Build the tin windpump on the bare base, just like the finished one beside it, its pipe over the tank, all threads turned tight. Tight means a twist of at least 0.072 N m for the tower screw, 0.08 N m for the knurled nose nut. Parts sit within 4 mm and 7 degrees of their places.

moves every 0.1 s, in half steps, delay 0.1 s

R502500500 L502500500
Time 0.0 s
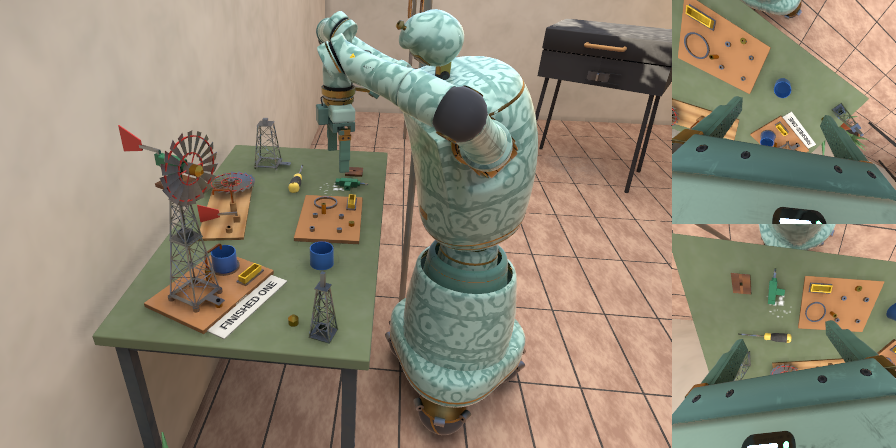C530 R504617608500600500523500403110e497580678 L502612515499600500523500403110e555569465

L502506502
L501518506500502500500
R500498500 L500540514
L498564524500504500500
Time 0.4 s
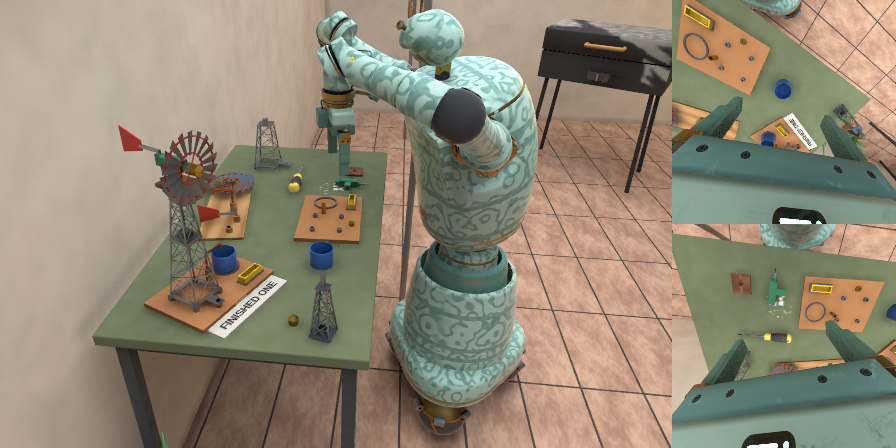C530 R505617608500600500523500403110e497580678 L502617517499600500522500402110e553571465

L497584530500506500500
L497594532500508500500
L496600534500508500500
L496602534500506500500
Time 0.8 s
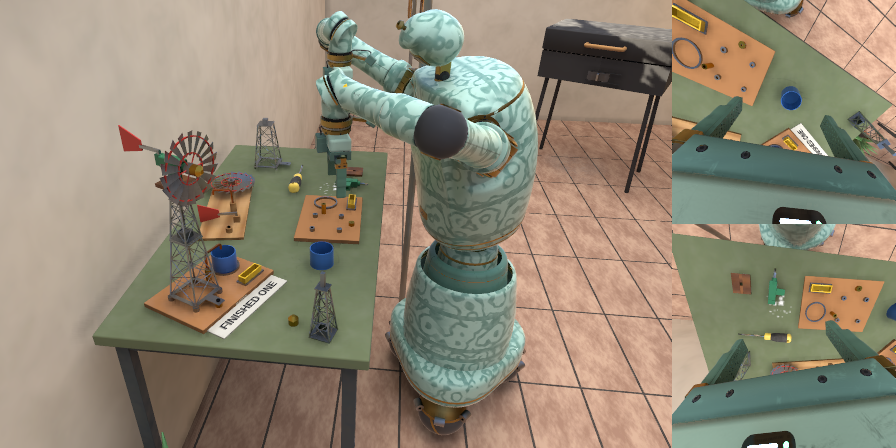C530 R504617608500600500523500403110e497580678 L501636524500600499517499401110e545579465

L499598532502506500500
L499590530502506500500
L498570524500506502500
L499546518500504502500
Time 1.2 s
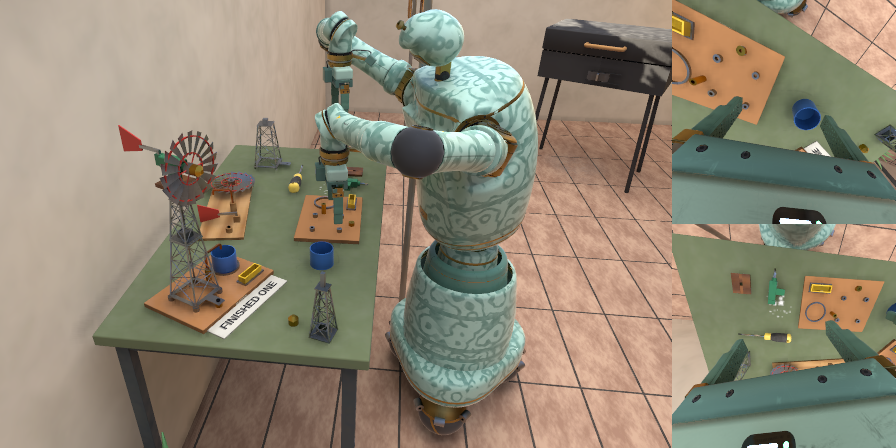C530 R504617608500600500523500403110e497580678 L501655530500600500513500401110e537589468

L500524510
hold
hold
hold
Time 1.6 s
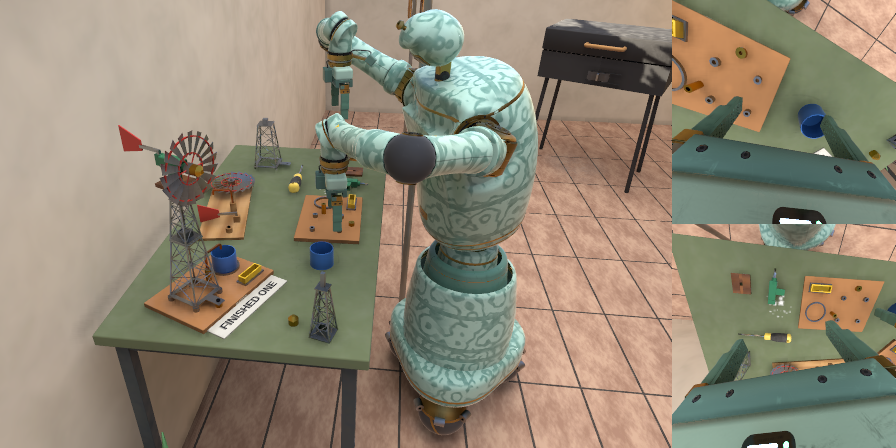C530 R504617608500600500523500403110e497580678 L500658531500600500512500401110e536591468

L500500500
hold
R502494500 L502494500
R504484501e508484501 L502482500e508482501
R506468501500500502500e514466502 L502466500e513464506
R506454501e520452503 L504454501500500502500e517448509
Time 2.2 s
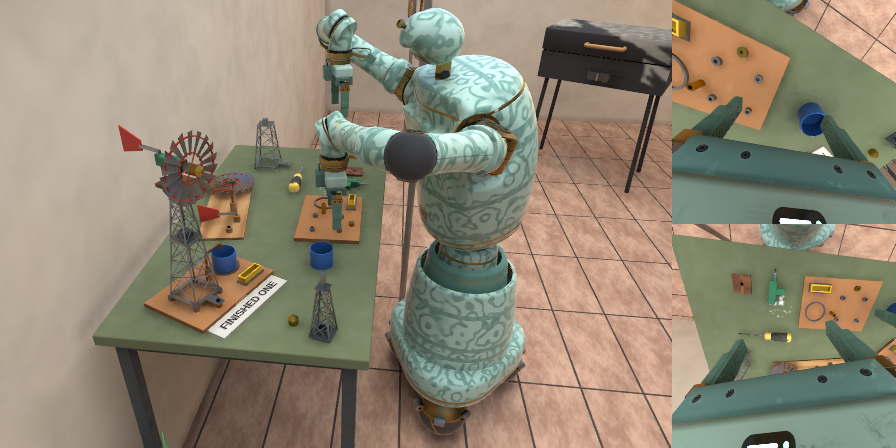C530 R505613608500600500523500403110e499576678 L500654531500600500512500401110e537587469

R504446503e522446504 L504446501e519442509
R502442502e522444502 L502442500e518440511
R500446500e520446501 L500444500e516442511
R502450500e520448501 L502450500e514448511
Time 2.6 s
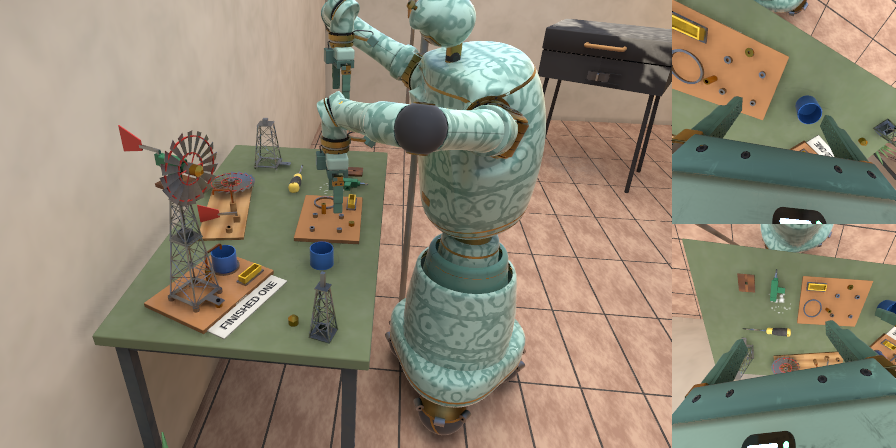C530 R505601608500600500523500403110e503565679 L501643531499600500512500401110e541574471

R502458500e516454501 L502458500e513456508
R500458500e516454501 L500458500e511456508
R500458500e516454501 L500458500e511456508
R500460500e514458500 L500460500e511460508
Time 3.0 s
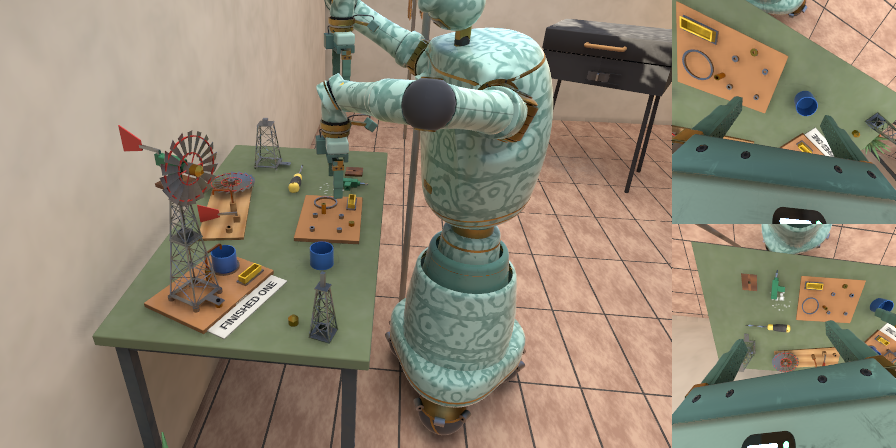C530 R505592608500600500523500403110e507555679 L501634531499600500512500401110e543565473

R500466500e512462500 L500466500e509464508
R498468500e512462500 L500468500e507464507
R500466500e512462500 L500466500e507464507
R500468500e510464500 L500468500500500498500e507468507
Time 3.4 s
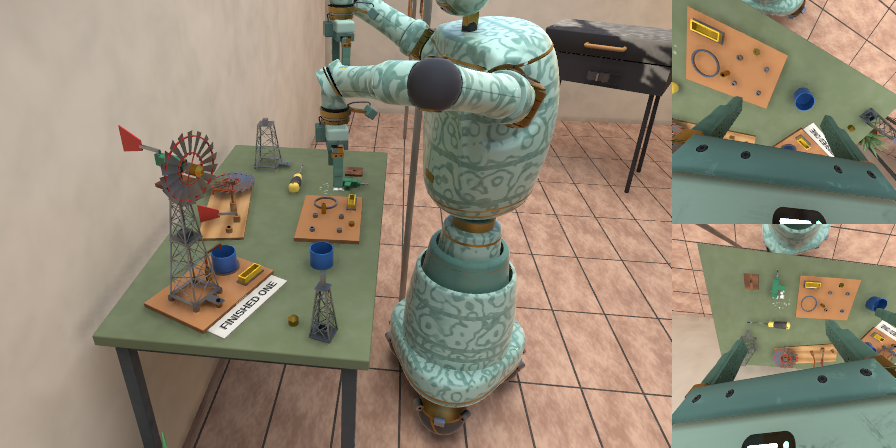C530 R505585608500600500523500403110e510546679 L500627531499600500512500401110e545557474

R500480502500500500500e508470501 L500480500e505474507
R498494502
hold
hold
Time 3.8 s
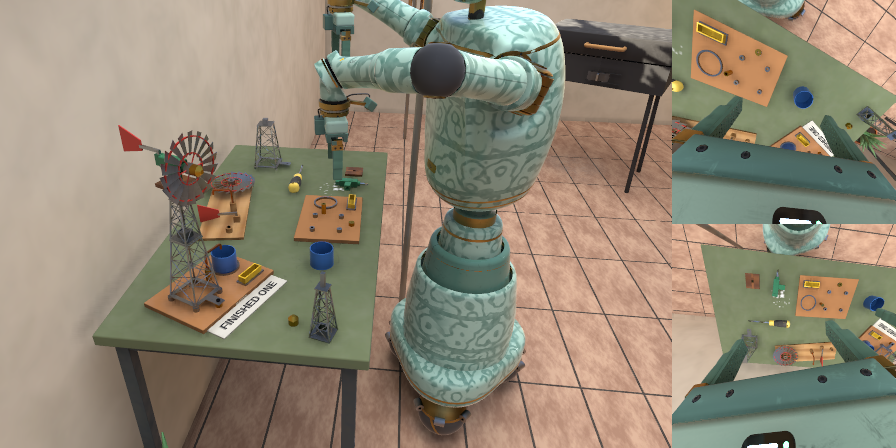C530 R505583608500600500523500403110e510543679 L500625531500600500512500401110e545554475

hold
hold
B501500501
B503498507
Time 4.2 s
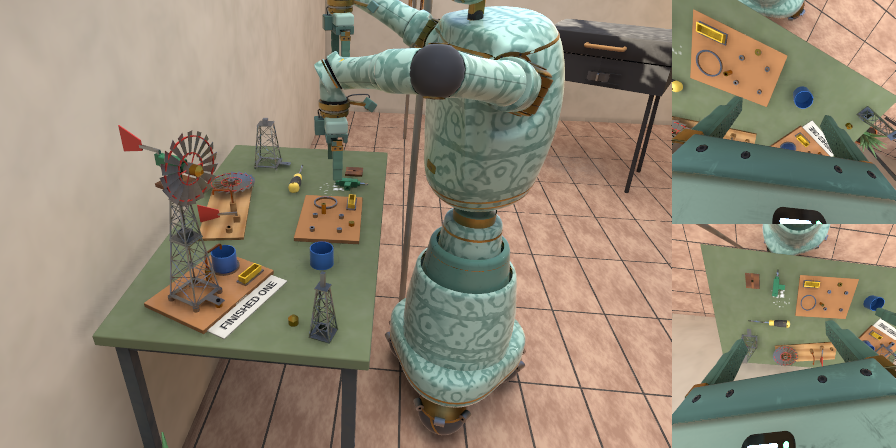C530 R504583608500600500523500403110e510543679 L500624531500600500512500401110e545554475

B508496517
B513493528
B517491536
B521490543
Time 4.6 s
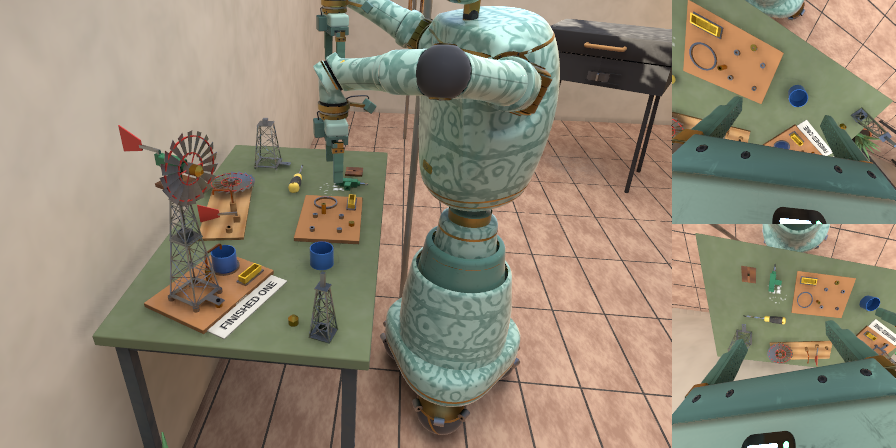C530 R498583602500600500530500405110e499543673 L500624525500600500519500402110e548554473

B523489547
R500498498 B523488548
B522489546
B520490541
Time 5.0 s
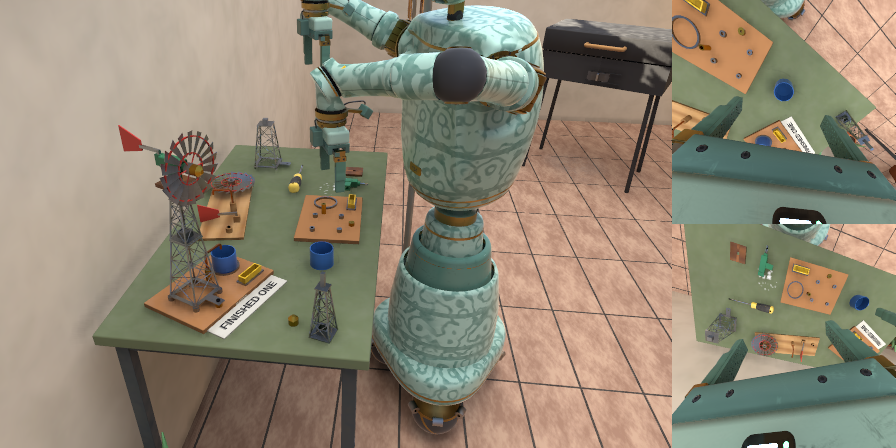C530 R487583589500600500543500409110e478543660 L499624513500600500532500405110e555554468

B517492534
B512494526
B507496515
hold
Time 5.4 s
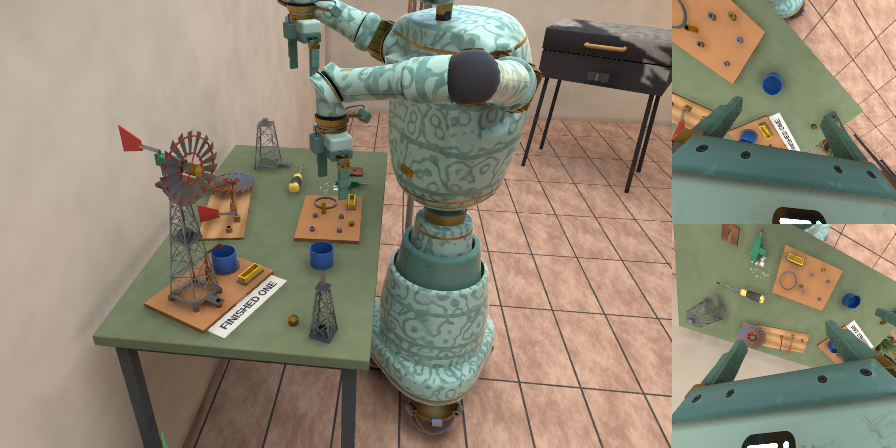C530 R481583581500600500549500413110e467543651 L499624506500600500540500408110e558554466

hold
hold
hold
R499498494500506500500 L500508502
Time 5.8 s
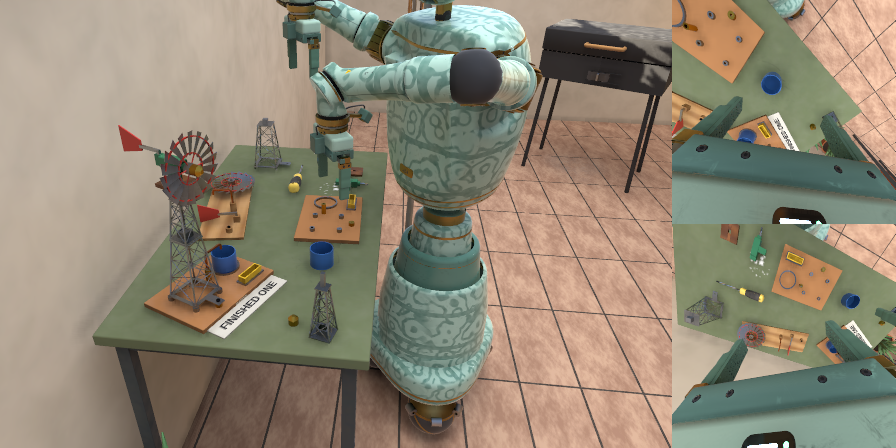C530 R481583582500600500550500413110e467543651 L500624507500600500540500408110e558554466

R496494487500514500500 L497520504500500500491
R490492474500526500500 L495538505
R486490463500534500500 L492556509500500500490
R485488457500540500500 L490572510
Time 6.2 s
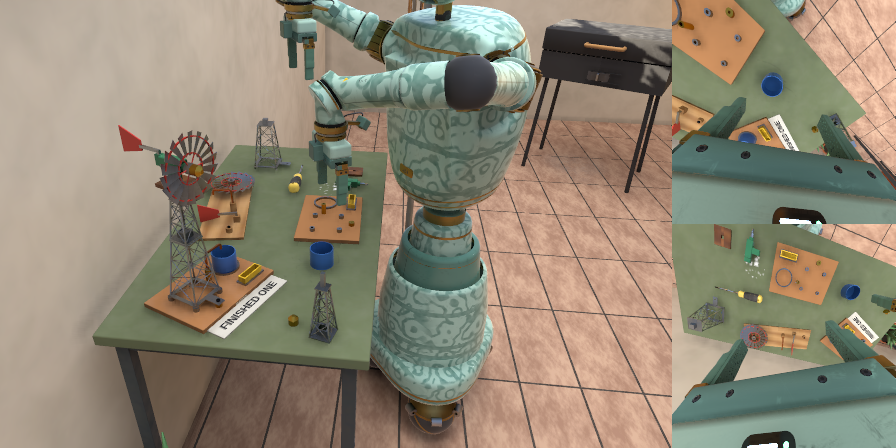C530 R480581577500600500534500406110e467542646 L498632508500600500540500408091e555558467

R485486459500538500500 L488580512500500500493
R489490470500530502500 L488584512
R493494481498520502500 L490582512
L490574512
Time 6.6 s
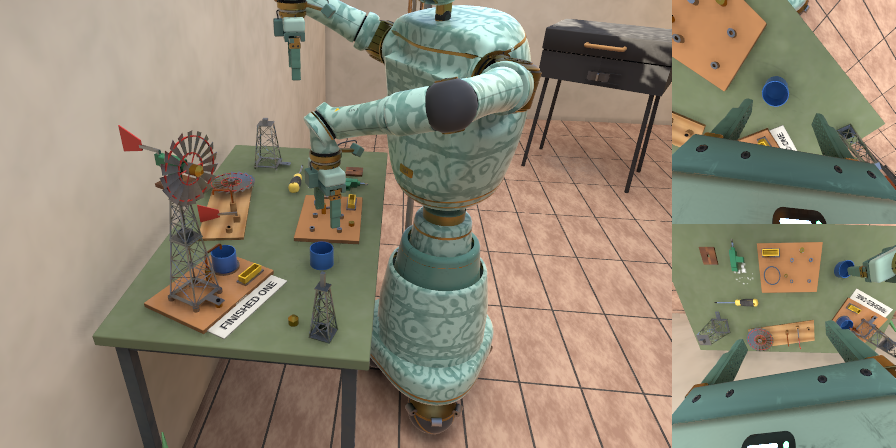C530 R477579570500600500512500401110e467540640 L496650510501600500540499408084e550569469

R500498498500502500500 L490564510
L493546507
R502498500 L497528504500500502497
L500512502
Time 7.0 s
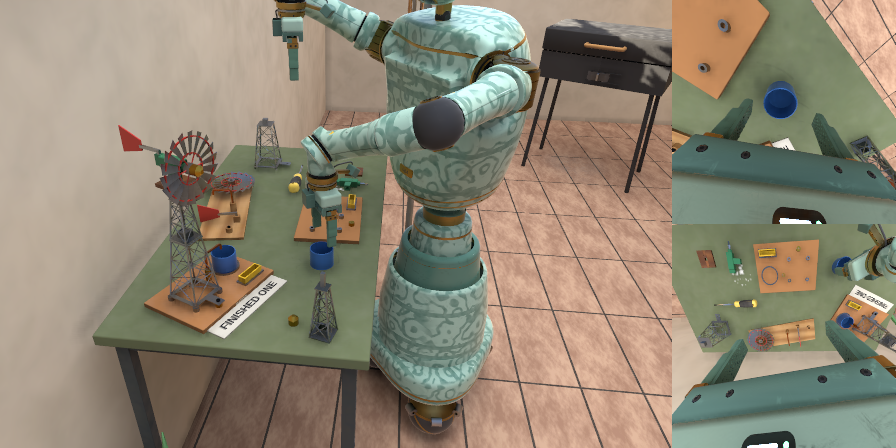C530 R477579569500600500511500401110e467540639 L494660512501600500539500408081e547576471

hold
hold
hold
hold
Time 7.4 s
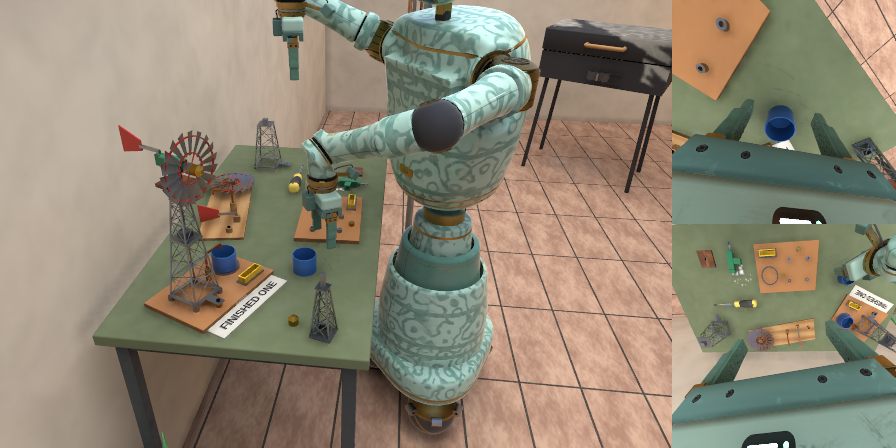C530 R477579569500600500511500401110e467540640 L494661512500600500540500408081e547576471

hold
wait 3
L494498497
L487498494
L474498485
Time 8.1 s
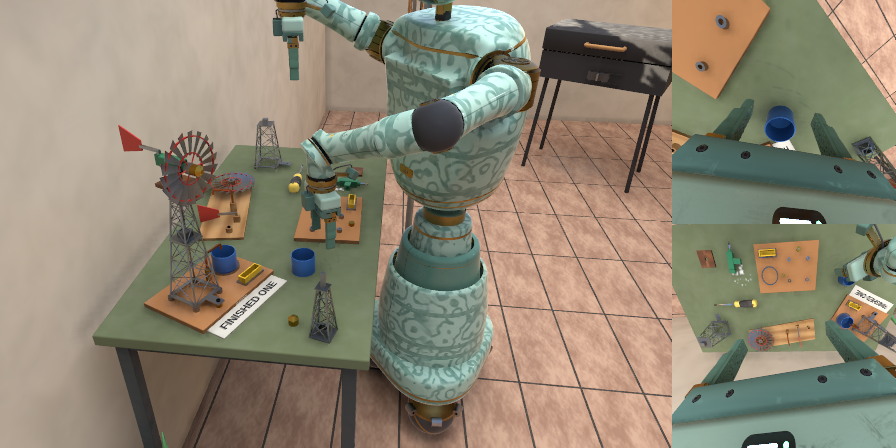C530 R477579569500600500511500401110e467540640 L493660511500600500540500408081e546577471

L463498479
L457500476
L459500477
L471498483
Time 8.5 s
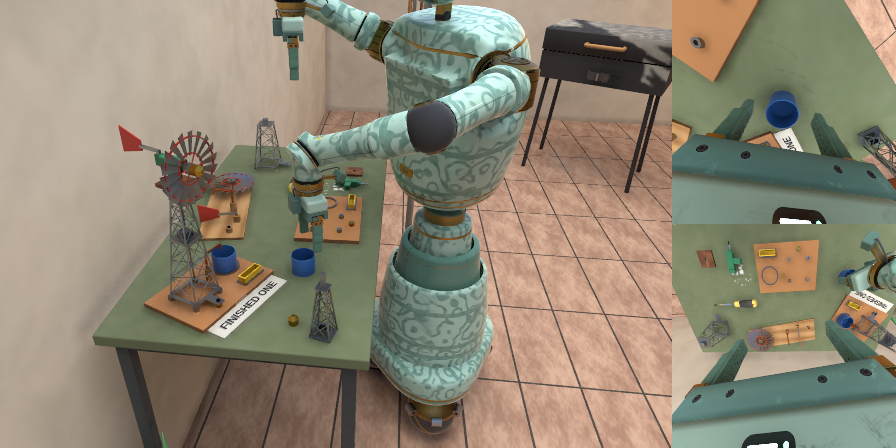C530 R477579569500600500511500401110e467540640 L484660506501600500540500408081e543578473

L482498489
L491498494
hold
hold
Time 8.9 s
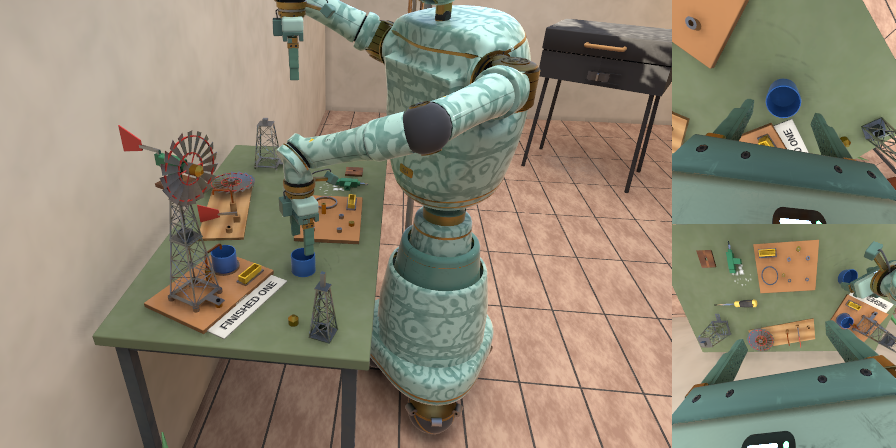C530 R477579569500600500511500401110e467540640 L482660505500600500540500408081e542579474

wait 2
L500506500
L500514500
L500524502
L500530502500498500500
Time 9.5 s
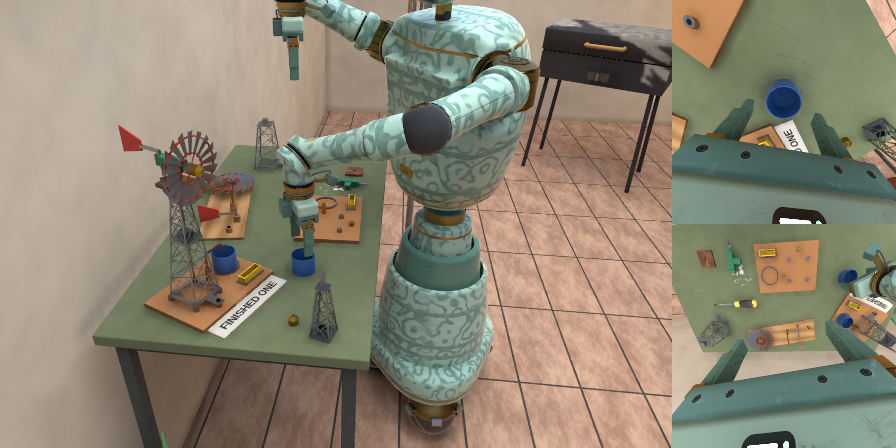C530 R477579569500600500511500401110e467540640 L481662505500600500540500408081e542581475

L502536502
L502536500
L500532500
L502526500
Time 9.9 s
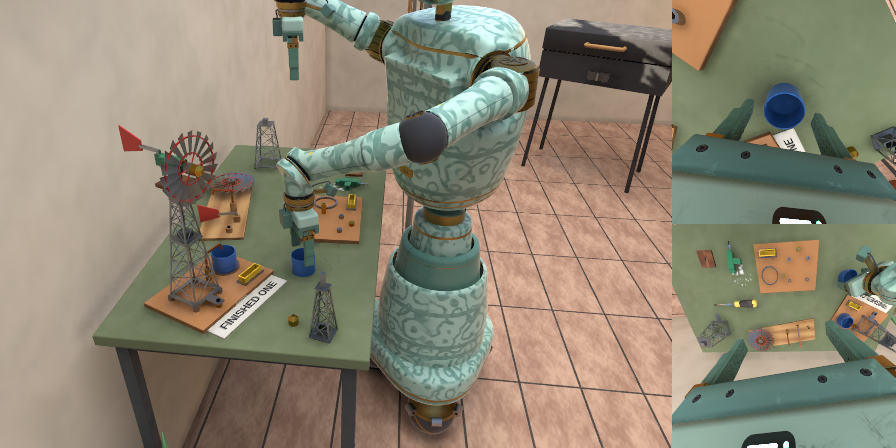C530 R477579569500600500511500401110e467540640 L481670505500600500540500409081e541586476

L502518500
L500512500
hold
hold
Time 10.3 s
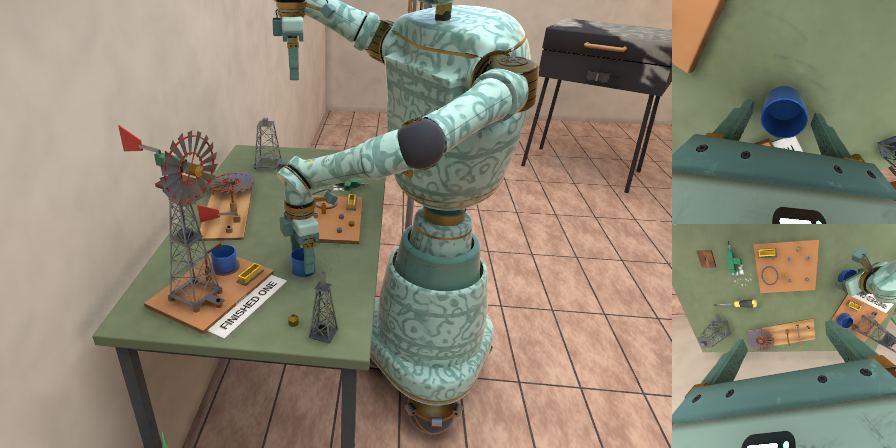C530 R477579569500600500511500401110e467540640 L481674505500600500540500409081e541588477

hold
L502498500500500500460
L502498500502500500460
L502500500500500500460
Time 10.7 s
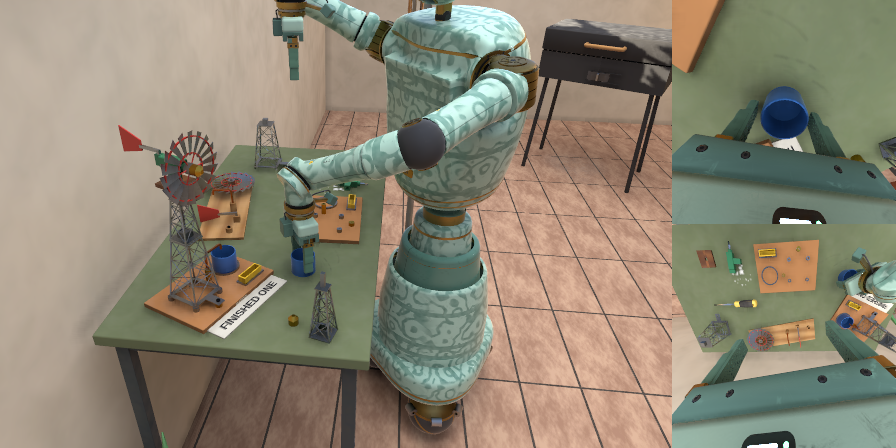C530 R477579569500600500511500401110e467540640 L481674505500600500540500409056e541588477

L500500502500500500490
L500500502500500500490
L500500500500500500490
hold
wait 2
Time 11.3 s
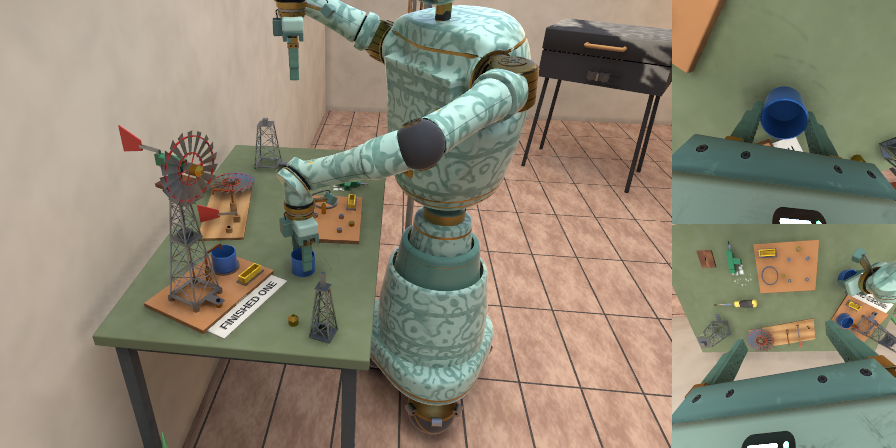C530 R477579569500600500511500401110e467540640 L481674505500600500540500409056e541588477

hold
R499498496500504500500 L502492500
R498496489500510500500 L502482502
R495494483500516500500 L501468506
R495494481500518500500 L500460514500502500500
R495494483500516500500 L498458536500508500500
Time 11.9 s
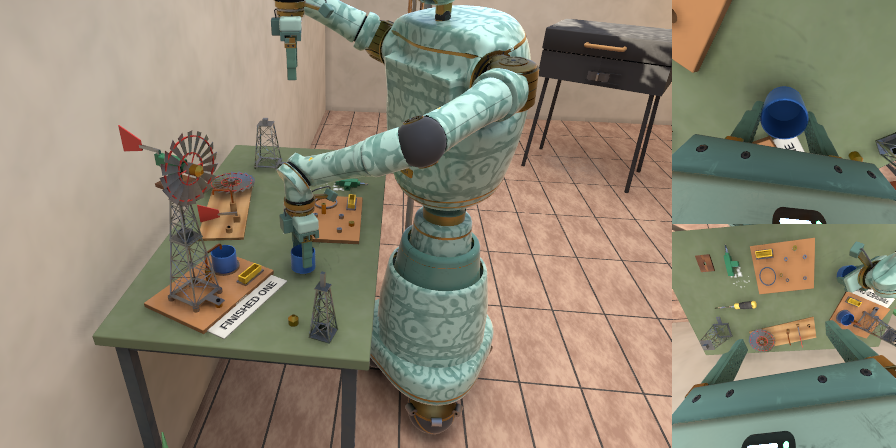C530 R476579567500600500503500400110e467540636 L482669506500600500540500409056e541584476

R496496487500512500500 L500462561500514500500
R497496493498508502500 L500468585500520500500
L501472600500524500500e463480540
L506476607500528500500e462480546
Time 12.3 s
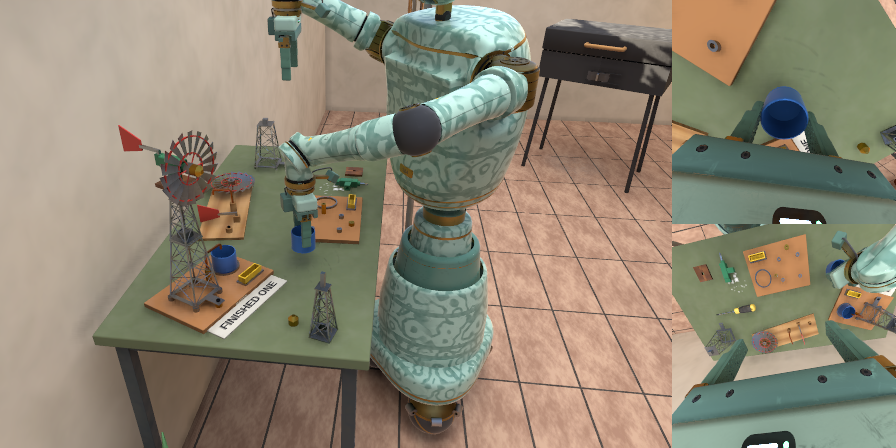C530 R475578564500600500495500400110e467539635 L481662520500600500530500404056e536580482

L512476608500530500500
L516478606502532500500
L518478607502532500500
L522480605500534500500
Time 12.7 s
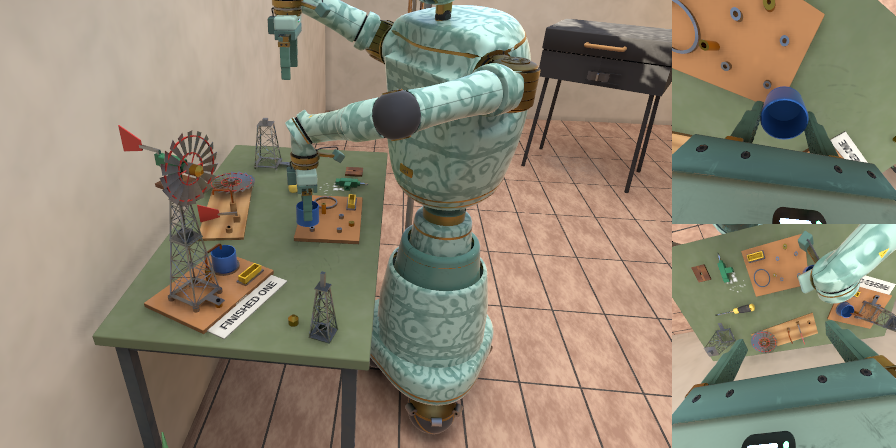C530 R475578564500600500495500400110e467539635 L484657542500600500508500400056e528577492

L527482604500536500500
L531486603500540500500
L529492600500544500500
L526506596502550498500
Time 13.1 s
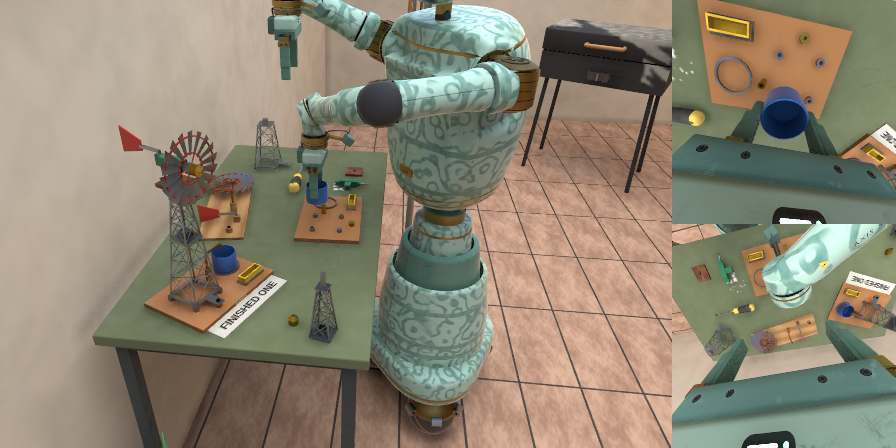C530 R475578564500600500495500400110e467539635 L490654564500600499480499402056e522576505

L524522587502552498500
L515536566500544500500
L509542544500532502500
L504536521502518502500
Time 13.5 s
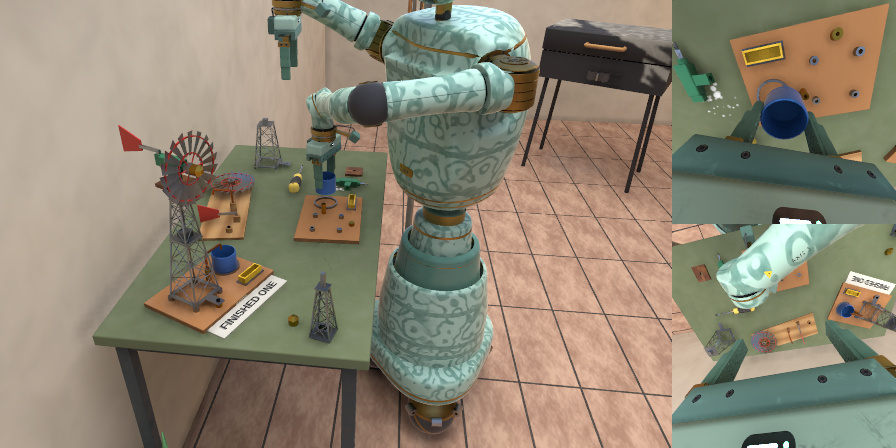C530 R475578564500600500495500400110e467539635 L494660581501600499449500414056e519584517

L503524507502506500500
L500512500
hold
hold
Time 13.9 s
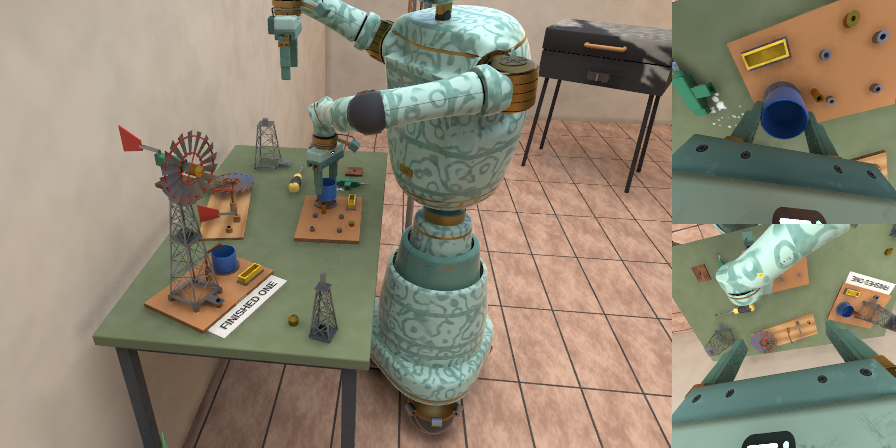C530 R475578564500600500495500400110e467539635 L494664582500600500444500417056e520587518

hold
hold
L500504502
L499510504500500502500
L499516506
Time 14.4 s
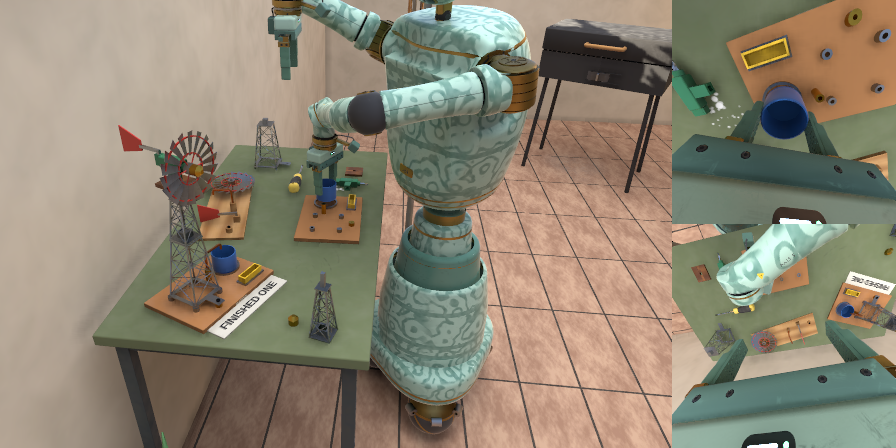C530 R475578564500600500495500400110e467539635 L494665583500600500444500417056e520587518

L499518506
L499514504
L500508500
hold
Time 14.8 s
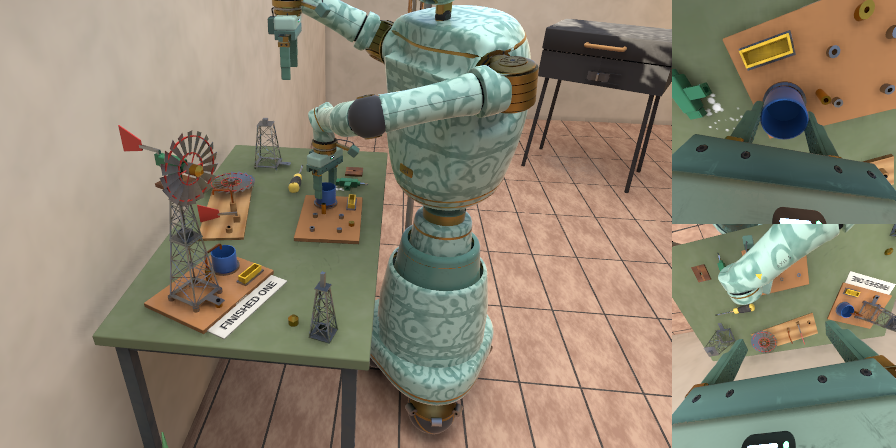C530 R475578564500600500495500400110e467539635 L493668584499600500444500417056e520590520

hold
hold
L500500500
L500504500
L500506500
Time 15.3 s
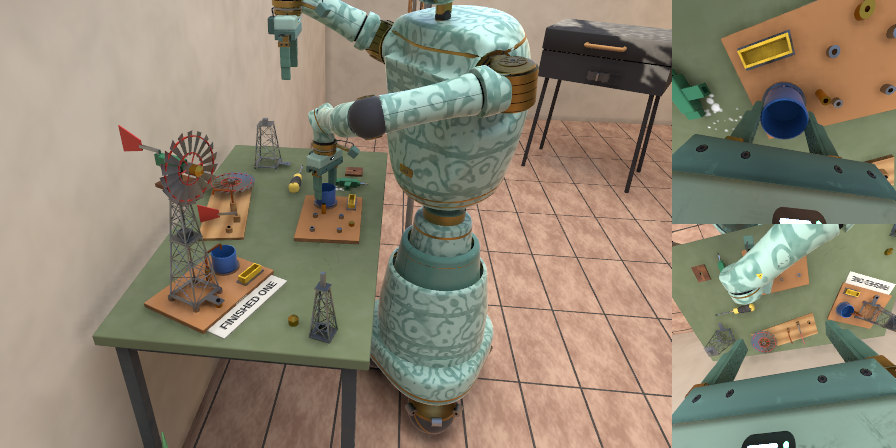C530 R475578564500600500495500400110e467539635 L493669583499600500444500417056e520590519

L500506500
L500506502
L500506502
L500508500
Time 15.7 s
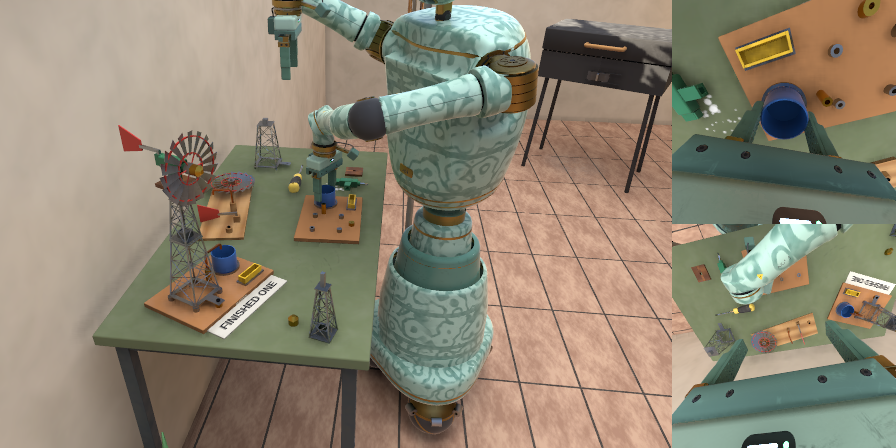C530 R475578564500600500495500400110e467539635 L493670584500600500445500417056e520591520

L500508500
L500508498
hold
hold
L500508500500500500511
